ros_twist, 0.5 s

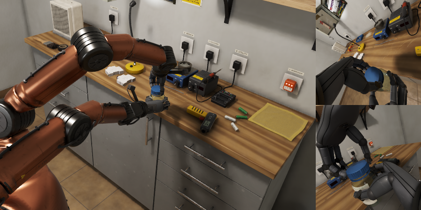R 506 476 972, 19 94 -28, 98 -20 0, 56, tips 14 3 105, 18 71 106, 3 72 105, -11 71 102. L 506 478 1022, 0 1 -100, 15 -99 -1, 45, tips 19 -10 104, 17 -68 105, 3 -68 105, -11 -62 102. Camera 373 -574 1668, 11 82 -57, 99 -9 6

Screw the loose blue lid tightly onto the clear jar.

right_twist: {linear: {x: 0.000, y: 0.000, z: 0.000}, angular: {x: 0.00, y: 0.00, z: 0.00}}
right_gripper: {position: 0.041}
right_thumb: {thumb_x: 0.000, thumb_y: 0.000, thumb_z: 0.000}
right_index: {index_x: 0.000, index_y: 0.000, index_z: 0.000}
right_middle: {middle_x: 0.000, middle_y: 0.000, middle_z: 0.000}
right_ring: {ring_x: 0.000, ring_y: 0.000, ring_z: 0.000}
left_twist: {linear: {x: -0.005, y: -0.002, z: -0.006}, angular: {x: 0.00, y: 0.02, z: -1.58}}
left_gripper: {position: 0.030}
left_thumb: {thumb_x: 0.000, thumb_y: 0.000, thumb_z: 0.000}
left_index: {index_x: 0.000, index_y: 0.000, index_z: 0.000}
left_middle: {middle_x: 0.000, middle_y: 0.000, middle_z: 0.000}
left_ring: {ring_x: 0.000, ring_y: 0.000, ring_z: 0.000}
